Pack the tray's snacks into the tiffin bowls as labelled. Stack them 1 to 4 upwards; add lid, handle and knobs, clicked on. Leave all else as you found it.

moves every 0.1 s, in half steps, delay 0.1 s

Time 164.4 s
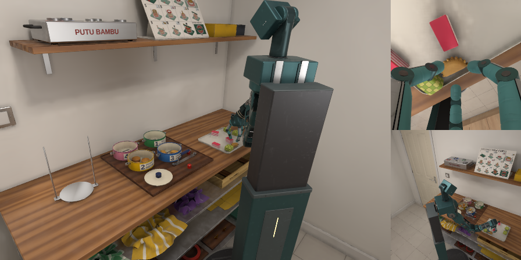C525 R572678601500600500595500467043t500470653i526515653m475515652e579645535

R500538500
R500532500
R500518500
R500506500
hold
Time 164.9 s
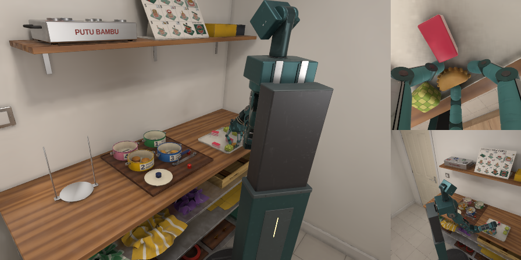C525 R572685601500600500594500467043t500470653i526515653m475515652e579646533

Rt500503500i497498500m502499500
Rt500506500i495497500m504498500
hold
Rt500505500i495497500m504498500
Rt500501500i495497500m499500500
Ri495497500
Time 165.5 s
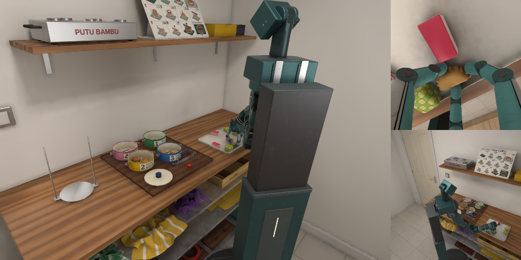C525 R572685601500600500594500467033t500476653i520512653m477513653e579646533

Ri495497500
Rt500504499i497499499m504498499
Rt500505498i496498497m506497498
Rt500505498
Ri496498498
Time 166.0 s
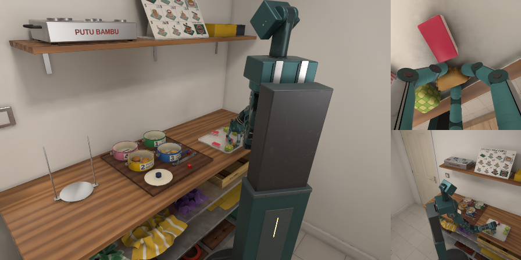C525 R572685601500600500594500467030t500477653i516510653m477513652e579646533

Ri497498499
Rm505497499
R500496500
R500476500
R500450500
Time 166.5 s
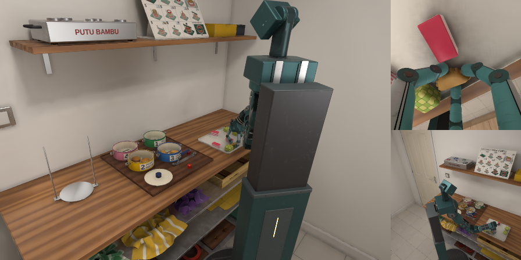C525 R572685601500600500594500467029t500477652i516509652m477513653e579645533

R498424499503502502500
R489414498506500506500
R456438492507494509500
R419472487504486512500
R399494481502480513500
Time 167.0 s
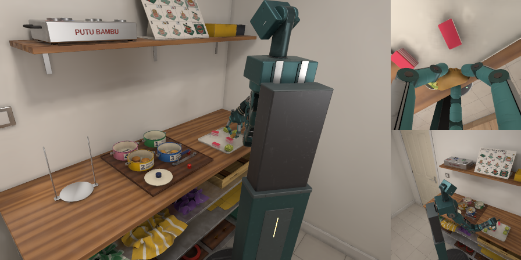C525 R565668600495600504595506469028t500477652i516509652m477513653e577644535

R394500478499476509500
R396500475498474508500
R399498474496472507500m506498498
R403496472496472507500
R402496469497472505500
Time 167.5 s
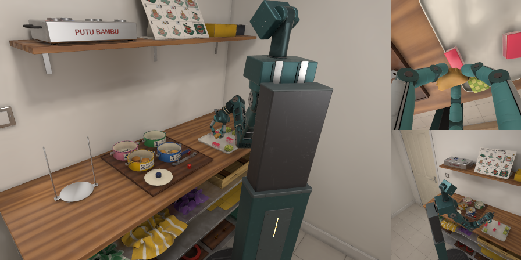C525 R540667595487599501599513490028t500477652i516509652m477513653e569645535

R400492468497470505500
R401490466495470504500
R403488463494470506500
R404488461494470506500
R405488459495470504500
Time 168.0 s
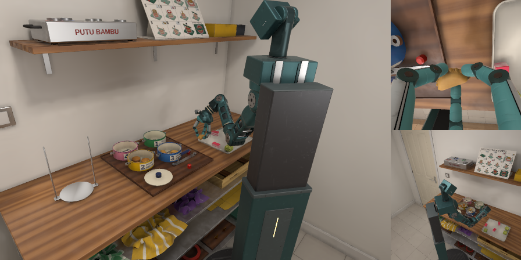C525 R513665585484598493597517516028t500477652i516509652m478513653e557642536

R407488456495470504500
R409490453495470504500
R410494448495468504500
R412498445495466504500
R417500443496468502500
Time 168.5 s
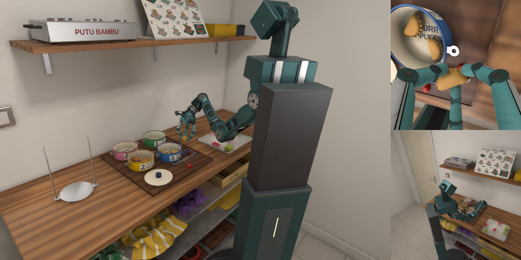C525 R488662573484597484588521543028t500477652i516509652m478513653e543637537

R426506441496468502500
R435508442497468501500
R451508454497474501500
R470506468498482499500
R487504483
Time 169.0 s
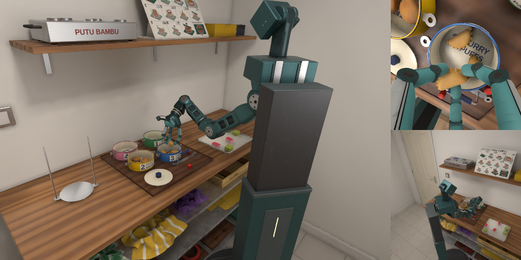C525 R469664557490597477571523566028t500477652i516509652m478513653e529630534

hold
R502500501499500502500
hold
hold
R500520500
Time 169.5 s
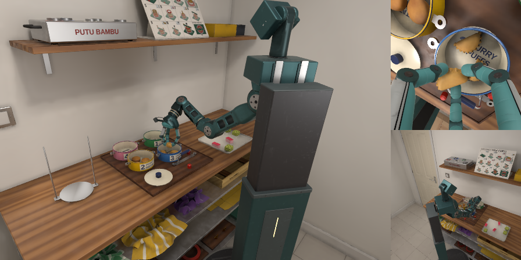C525 R468664556490597476569524568028t500477652i516509652m478513653e528630534

R499542502
R502554501
R502554501
R500550500
R500542500t500503499i498499499m504498498
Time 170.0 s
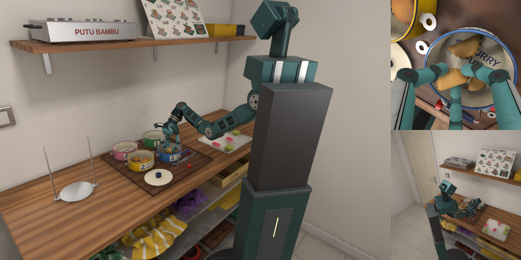C525 R468676556490597476569524568028t500477652i516509652m478513653e530632533

R500526500t500501500i499500500m501499500
Rt500499500i501500500m499500500
Rt500499500i501501500m499501500
Rt500498500i502501500m498501500
Rt500498500i502501500
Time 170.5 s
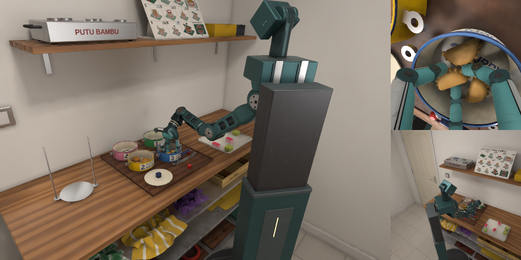C525 R468681556490597476569524568031t500476653i517510652m476514653e530633533

hold
Ri503502500
Ri504502500m502499500
hold
hold
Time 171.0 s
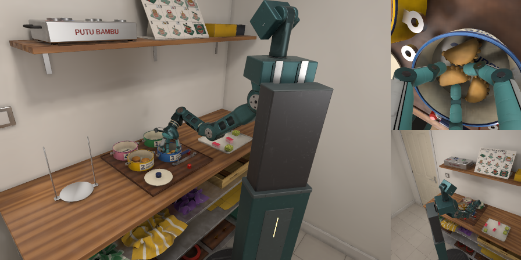C525 R468681556490597476569524568036t500474653i521512652m476514653e530633533

hold
hold
R500474500
R500444500
R500416500
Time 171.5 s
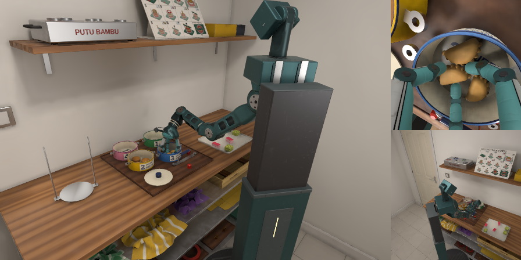C525 R468677556490597476569524568036t500474653i522513652m477513653e530632533

R500404500501502498500t500499500i501501500m499500499
R502412508502512497500
R508430519503524495500t500498500i502501500m498501500
R518454536505530491500t500498500i502501500
R527470556505534491500t500497500i502501500m498501500
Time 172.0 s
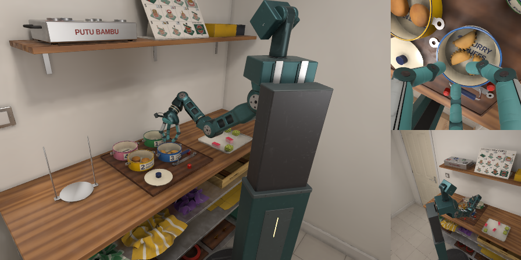C525 R468657558490597479576521562038t500473653i523513652m476514652e528629535

R538480569504536493500i502501500m498501500
R546484579502536492500t500498500i502501500
R553484583502536492500t500498500i502501500m498501500
R556482585504536493500t500498500i502501500m498501500
R559482584504536493500i502501500
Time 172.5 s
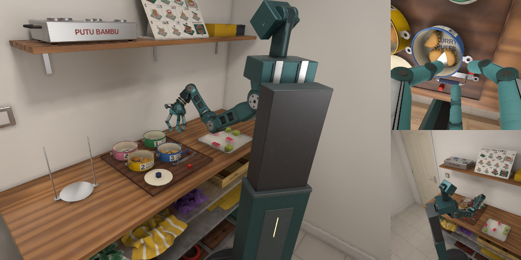C525 R480650579492599486594513531045t500469653i526515652m474515653e535625544

R559482584504536493500t500498500i502501500m498501500
R560480583504536493500i502501500
R560478575506534494500
R548482557506526494500
R531486537505520496500
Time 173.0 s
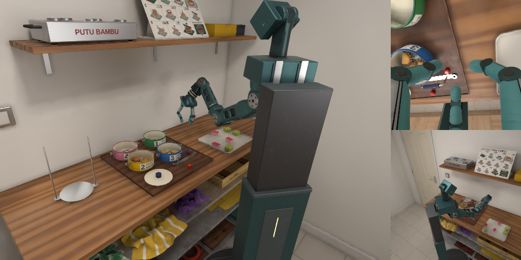C525 R496645601494599492600506499050t500467653i529517652m472516653e542619553

R515492518
hold
hold
hold
R499504497
